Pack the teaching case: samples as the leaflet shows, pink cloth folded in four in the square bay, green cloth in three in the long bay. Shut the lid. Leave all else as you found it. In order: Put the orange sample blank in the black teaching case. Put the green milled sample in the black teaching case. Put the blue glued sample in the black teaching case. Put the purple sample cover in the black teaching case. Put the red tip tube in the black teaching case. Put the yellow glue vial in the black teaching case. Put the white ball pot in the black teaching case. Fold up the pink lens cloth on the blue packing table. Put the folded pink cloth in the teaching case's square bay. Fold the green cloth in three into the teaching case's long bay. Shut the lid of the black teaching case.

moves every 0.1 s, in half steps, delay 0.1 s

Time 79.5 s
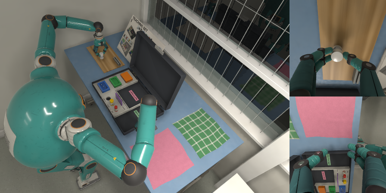C553 R518739381500600500416500445050t500466645i512533647m488533647e503686308 L437769556500600500584500554023t500520645i512481646m488479646e367692534

Lt500496499i500502500m500506499
L500500500
Lt500495499
L500496500i500502499m500506498
L500474500
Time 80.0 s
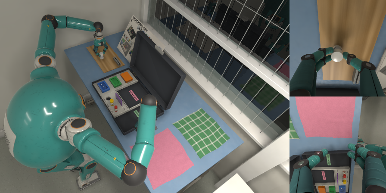C553 R518739381500600500416500445050t500466645i512533647m488533647e503686308 L437769556500600500584500554023t500520645i512482646m488480647e367692534

L500448500
L501422498
L502408492t500494498i500503500m500507498
L507416467t500493498
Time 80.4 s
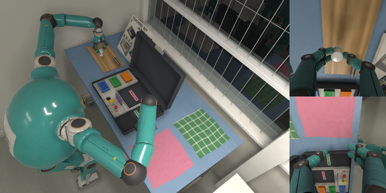C553 R518739381500600500417500445050t500466645i512533647m488533647e503686308 L437756556500600501584499554022t500520645i512482646m488480647e365688533

L514436437t500492497i500504499m500508498
L520466415
L524492403t500491497i500505498m500509497e510488499
L524502399e516488500
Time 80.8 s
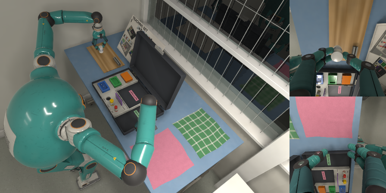C553 R518739381500600500416500445050t500466645i512533647m488533647e503686308 L440745541500600501584500554022t500520645i512482646m488480647e366685533

L523502396498500499500
L523502396
L525502397
L525502397
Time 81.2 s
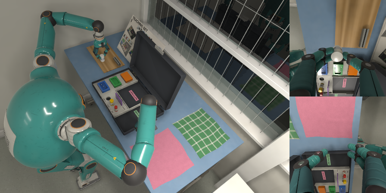C553 R518739381500600500417500445050t500466645i512533647m488533647e504685308 L445745518500600501584499554021t500520645i512483646m488480647e373684533

L524504399e556490499
L522504398e565488495
L523502396e570490493
L523500396498500499500e577492488
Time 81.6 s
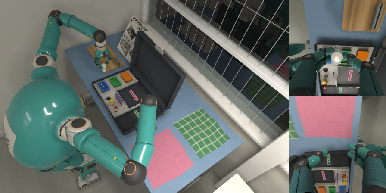C553 R518739381500600500417500445050t500466645i512533647m488533647e504686308 L449746499500600501584500554021t500520645i512483646m488480647e383683533

L523502396e583490482
L525502397e587486475
L522504398
L521512400
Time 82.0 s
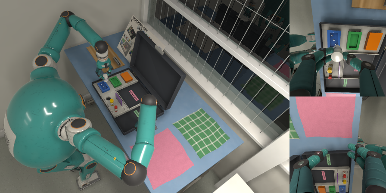C553 R518739381500600500416500445050t500466645i512533647m488533647e504686308 L455747473500600501584500554021t500520645i512483646m488480647e407680526

L522526407498500499500
L515550435
L508566465
L503556486e524522493
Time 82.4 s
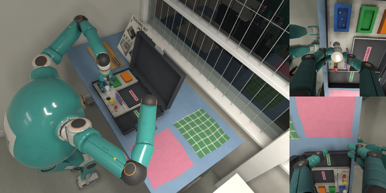C553 R518739381500600500416500445050t500466645i512533647m488533647e504686308 L458755456500600501584500554021t500520645i512483646m488480647e423684519

L499536497e508514498
L500516500
hold
hold
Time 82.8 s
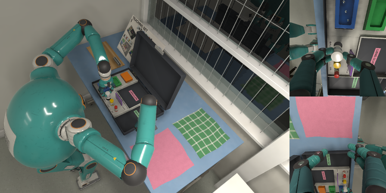C553 R518739381500600500417500445050t500466645i512533647m488533647e503686308 L459762455500600500584500554021t500520645i512483646m488480647e425686519

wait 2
L499500502
L498504504
L497508505
L499510506
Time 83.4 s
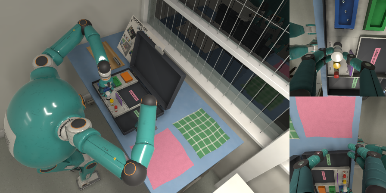C553 R518739381500600500416500445050t500466645i512533647m488533647e503686308 L458762455500600500584500554021t500520645i512483646m488480647e424687520

L499510506
L500510504
L498510504
L499512502
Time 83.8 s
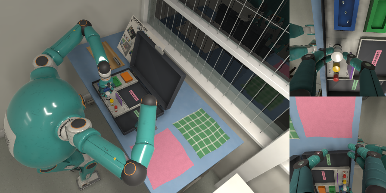C553 R518739381500600500416500445050t500466645i512533647m488533647e503686308 L458765456500600500584500554021t500520645i512483646m488480647e424688520

L500512500
L500510500
L500510500
L500512500
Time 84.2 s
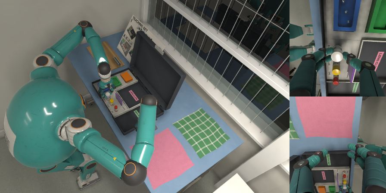C553 R518739381500600500416500445050t500466645i512533647m488533647e503686308 L458767456500600500584500554021t500520645i512483646m488480647e424689520

L500510500
L500510500
hold
hold
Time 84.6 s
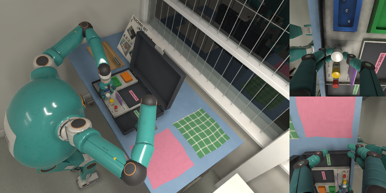C553 R518739381500600500417500445050t500466645i512533647m488533647e503686308 L458769456500600500584500554021t500520645i512483646m488480646e424691521

L500504500t500493498i500503499m500507498
Lt500497499i500501499m500503499
Lt500501500i500499500m500499500
Lt500502500i500498500m500498500
Lt500503500i500497500m500497500
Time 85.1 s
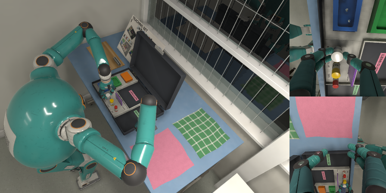C553 R518739381500600500416500445050t500466645i512533647m488533647e504686308 L458770456500600500584500554024t500521645i512482645m488479647e425691521

Lt500504500i500496500m500496500
Lt500506500i500493501m500495500
hold
Li500495501
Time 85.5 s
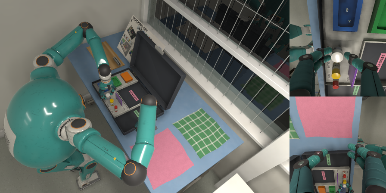C553 R518739381500600500417500445050t500466645i512533647m488533647e504686308 L458770456500600500584500554035t500527645i512476646m488474647e425691521

hold
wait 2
R499500502t500502500i500497500m500497500 L500498500
R489506517t500505500i500495500m500495500 L500480500
R475514537500502500500i500495500m500495500 L500458500
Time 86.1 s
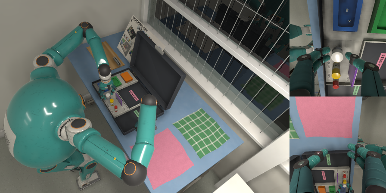C553 R517739382500600500416500445048t500466645i512532647m488532647e504686308 L458769456500600500584500554038t500528645i512474647m488473647e425691521

R463522559500504500500t500505500i500496500m500496500 L510438503
R451526576500506500500t500505499i500496499m500496499 L520424504e489456494
R446530585500506500500t500501500i500499500m500499500 L539438508499504502500e499468490
R446532585500504500500 L555464512499508502500e512486486
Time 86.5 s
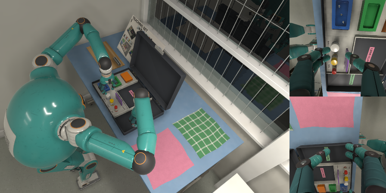C553 R506745398500600500414500448037t500473645i512526646m488526646e515690324 L463754457500600500585500553038t500528645i512474647m488473647e422682519

R449530579499504502500 L550486509499508502500
R457522570502504501500 L536490506500506500500
R467520548502504501500 L516500504
R479510530
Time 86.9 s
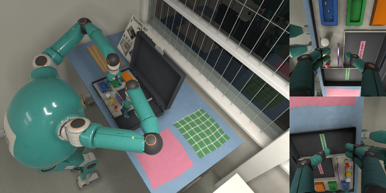C553 R497751413500600499413499451038t500472645i512527647m488527647e522695343 L471752459499600499587501549038t500528645i512474647m488473647e425683517

R490504515 L500500500501500498500
hold
hold
hold
B500499500
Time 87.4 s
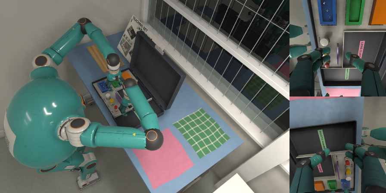C553 R496751415500600500413500451038t500472645i512527647m488527647e522695345 L471752459499600500587501549038t500528645i512474647m488473647e425683518

B500496500
B501492500
B502489500
B502486500
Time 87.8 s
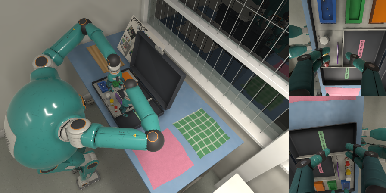C553 R497751413500600500413500451038t500472645i512527647m488527647e524695343 L473752457500600500587500549038t500528645i512474647m488473647e427683515

B502482499
B502479499
B502477500
B503474500
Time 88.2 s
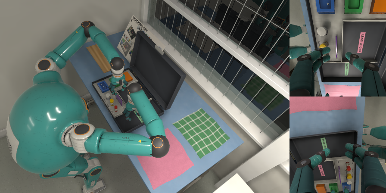C553 R503751405500600500413500451038t500472645i512527647m488527647e530695336 L479752449500600500587500549038t500528645i512474647m488473647e433683508

B503472499
B503470499
B504467500
B504465500
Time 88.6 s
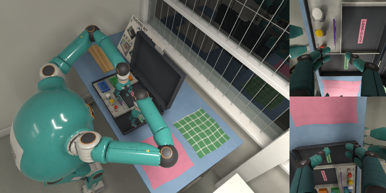C553 R511751396500600500413500451038t500472645i512527647m488527647e536695328 L486752441500600500587501549038t500528645i512474647m488473647e439683501

B504464499
B504464499
L500500500 B504463499
B504462499
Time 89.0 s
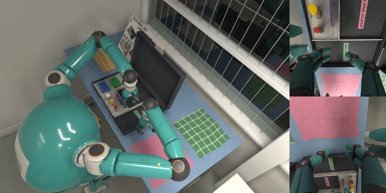C553 R522751382500600500413500451038t500472645i512527647m488527647e549695312 L498752426500600500587500549038t500528645i512474647m488473647e453683485

B504462499
B504462500
B504462500
B504463499
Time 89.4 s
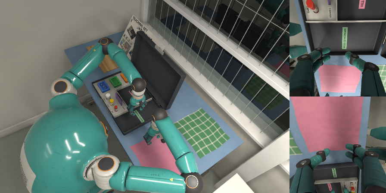C553 R532751370500600500413500452038t500472645i512527647m488527647e557695302 L508752414500600500587501549038t500528645i512474647m488473647e461683475

B504464499
B504465499
B504467500
B504469500
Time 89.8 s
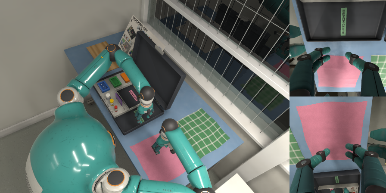C553 R543751356500600500412500452038t500472645i512527647m488527647e569695286 L519752400499600500587501549038t500528645i512474647m488473647e474683460

B503471499
B503473499
B503476500
B502479500
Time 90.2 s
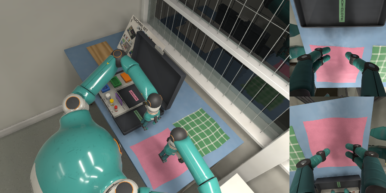C553 R551751347500600500412500452038t500472645i512527647m488527647e577695277 L527752391499600500588500548038t500528645i512474647m488473647e482683450

B502482500
B502484500
B501488499
B501491499
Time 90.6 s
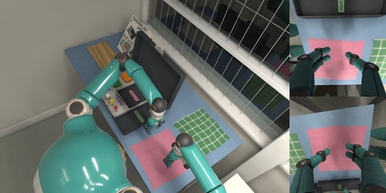C553 R556752341499600500412500452038t500472645i512527647m488527647e581695271 L532752385499600500588501548038t500528645i512474647m488473647e486683444

B501495500
hold
hold
hold
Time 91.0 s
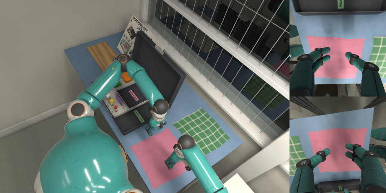C553 R556751340500600500412500452038t500472645i512527647m488527647e582695270 L532752385499600500588501548038t500528645i512474647m488473647e487683444

hold
hold
R502526496500498500500 L500526496500498500500
R506552494500496500500 L498554492500496500500
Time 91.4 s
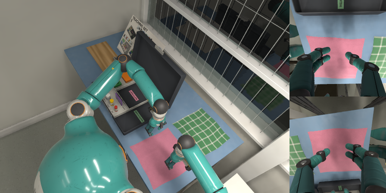C553 R556753340500600500413500452038t500472645i512527647m488527647e582696270 L532754384500600500587500549038t500528645i512474647m488473647e488684443

R507572492500494500500 L498574487500496500500
R508582490500494500500 L499582486500496500500
R506574494500496500500 L497576489500496500500
R504558497 L498560495
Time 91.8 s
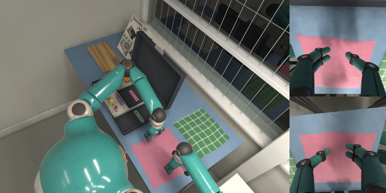C553 R558770338499600500415499448038t500472645i512527647m488527647e583705268 L532771381499600500586501552038t500528645i512474647m488473647e492693442

R501544498 L498544499
R501532498 L498532499e507514495
R500518500 L500518500
hold
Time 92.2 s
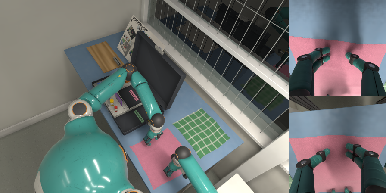C553 R558777338499600500415499448038t500472645i512527647m488527647e583709268 L532778381499600500585501552038t500528645i512474647m488473647e494697442

hold
hold
L500502500
R500504500 L500504500
R500506500 L500506500
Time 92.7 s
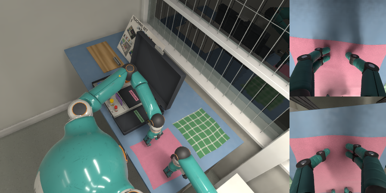C553 R558778338500600500415500448038t500472645i512527647m488527647e583709268 L532778381500600500585501552038t500528645i512474646m488473646e494697442

R500506500 L500508500
R500504500 L500508500
R500504500
R500506500 Li500499501
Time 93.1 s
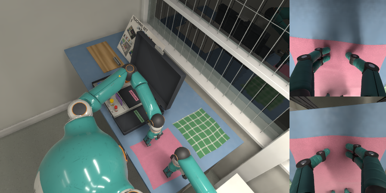C553 R558779338499600500415499448038t500472645i512527647m488527647e583710268 L531779381499600500586501552038t500528645i512474646m488473646e494697442

R501506498 Li500498501m500499501
R503506499
L500506500
hold
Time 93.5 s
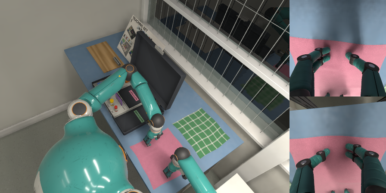C553 R558779338499600500415499448038t500472645i512527646m488527646e583710268 L531779381499600500586501552038t500528645i512474646m488473646e494697442

hold
hold
R502506501497500501500 Li500497501
L502506501500500500500m500498501
Rt500500501
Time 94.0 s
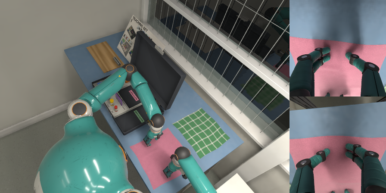C553 R558779338498600499415498448038t500472645i512527646m488527646e583710269 L531779381499600500586501552038t500528645i512474646m488474646e494698442

R501504498 L500508500
hold
R501506498
hold
Li500497501
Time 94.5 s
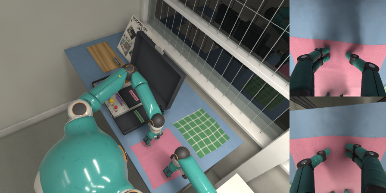C553 R558779338499600499415499448038t500472646i512527647m488527647e583710269 L532779381499600499586501552038t500528645i512473646m488473646e494698442

Lm500498501
hold
Rt500499500i500499500
Rm500499500 L500506500499498502500
hold
Li500497501m500498501
L500508500
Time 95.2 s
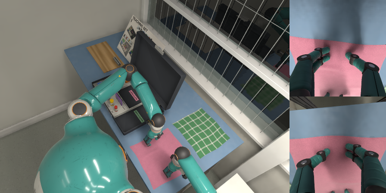C553 R558779338499600499415498448038t500472645i512527646m488527646e583710269 L532778381498600499585502552038t500528646i512472647m488473647e494698442

hold
Lm500499501
hold
Lt500501501
hold
Li500498501
Rt500505500i500495500m500495500 Lt500495500i500505500m500505500
Lm500506500
Ri500495500 Lt500495500i500506500
Rt500505500i500495500m500495500 L499506502t500495500i500506500m500506500
Rt500505500i500496500 Lt500495500i500506500m500506500
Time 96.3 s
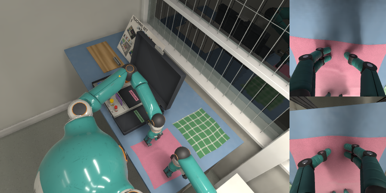C553 R558779338499600499415499448031t500475645i512523646m488523646e583710269 L532778381499600499585502552030t500524645i512477647m488477647e494698442

Rt500505500i500496500m500496500 L499508502t500495500i500506500m500506500
Rt500505500i500496500m500496500 Lt500495500i500505500m500506500
Rt500505500i500496500m500496500 Lt500496500i500505500m500505500
Rt500505500i500496500m500496500 Lt500496500i500505500m500505500
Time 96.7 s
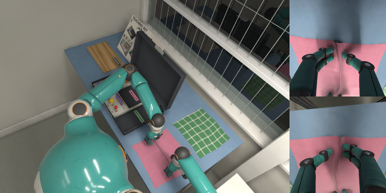C553 R558779338499600499415499448021t500479646i512517646m488518646e583710269 L532779381499600499585502552016t500517645i512484647m488485647e494698442

Rt500505500i500496500m500496500 Lt500496500i500505500m500505500
R498508499t500505500i500496500m500496500 Lt500496500i500505500m500505500
Rt500505500i500496500m500496500 Lt500496500i500504500m500505500
R499506497t500505500i500496500m500496500 L500508500t500496500i500504500m500504500
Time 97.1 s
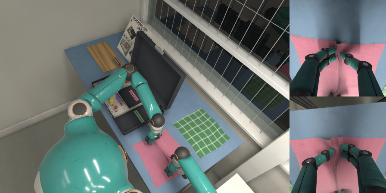C553 R558779338499600499414499448012t500484646i512513646m488513646e583710269 L532779381499600499585502552005t500512645i512490646m488491646e494698442

Rt500505500i500496500m500496500 Li500504500m500504500
Rt500505500i500496500m500496500 L499508502t500497501i500504501m500504501
Rt500505500i500496500m500496500 Lt500497501i500504501m500504501
Rt500505500i500496500m500495500 Lt500496500i500505500m500505500
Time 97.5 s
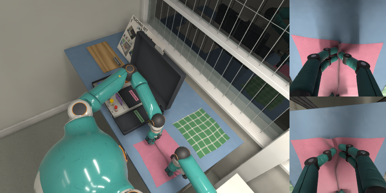C553 R558779338499600499415499448004t500488646i512509646m488509646e583710269 L532779381499600499585502552000t500509645i512493646m488494646e494698442

R498508499t500505500i500495500m500495500 Lt500501500i500506500m500505500
Rt500505500i500495500m500495500 L499510502t500494498i500505498m500505498
Rt500506500i500495500m500495500 L499508502t500487494i500510495m500510495
R499508497t500507499i500495499m500494499 L501508503t500481491i500513493m500514493
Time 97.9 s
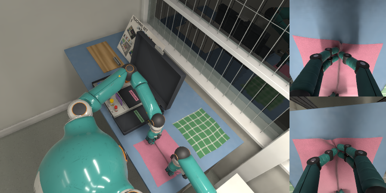C553 R558779338499600499414499448000t500492646i512505647m488506647e583710269 L532778381499600499585502552000t500510646i512495647m488497647e494698442

Rt500506497i500496498m500495498 Lt500481490i500514492m500514492
Rt500513493i500490495m500489495 Li500514493m500514493
Rt500519490i500485493m500484493
R499508497499500502500t500520490i500485493m500484493
Rm500484492
